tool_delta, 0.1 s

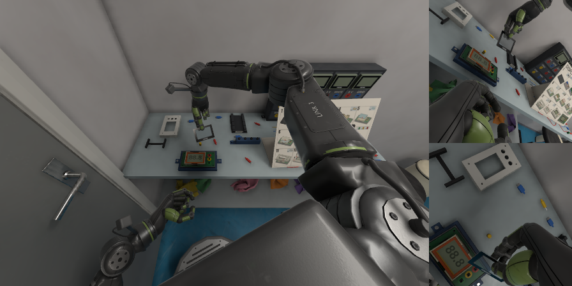R -59 448 473, 21 81 -55, -26 58 77, 0, tips 15 41 124, 24 54 126, 6 54 125, -10 41 59, -21 41 54. L -59 481 155, 97 19 15, 20 -25 -95, 10, tips 17 -29 106, 18 -65 108, 6 -43 74, -10 -40 66, -21 -39 60. Base. Head -25 49. Camera 597, 0 76 65, 100 0 0

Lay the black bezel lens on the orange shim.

R543491518513498493500t501507498i499497499m500497499r500500500l500500500 L500500499500500500501t500500500i500500500m500500500r500500500l500500500 B500500500 E501500
